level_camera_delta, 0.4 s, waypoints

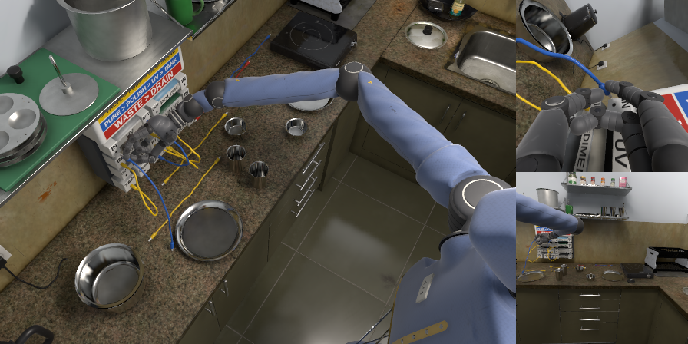R -410 1169 837, -77 30 -56, -48 -85 21, 0, tips 0 -7 170, 15 13 176, -15 -26 119. Base. Camera 1502, 0 83 55, 100 0 0

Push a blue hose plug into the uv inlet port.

R495496513500491485500t500520486i500477490m500500501 B500500500
